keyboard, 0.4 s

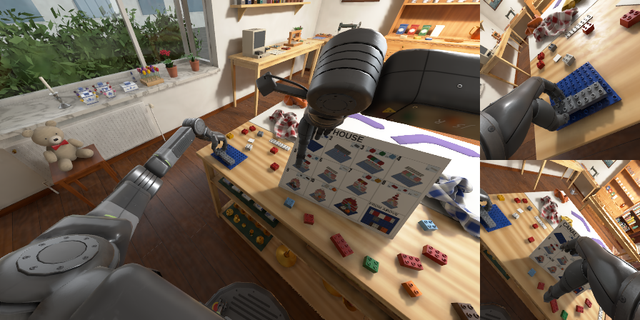R 153 262 307, 0 100 0, 42 0 91, 96, tips 15 -12 123, 21 106 124, 4 106 125, -13 107 122, -28 104 102. L -115 557 632, 0 100 0, -68 0 -73, 25, tips 15 -25 124, 25 -65 125, 6 -66 125, -10 -43 56, -22 -41 51. Base. Head 25 42. Camera 594, -1 70 71, 100 2 0

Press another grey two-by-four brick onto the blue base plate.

R> s1 L> f13 s1 x15
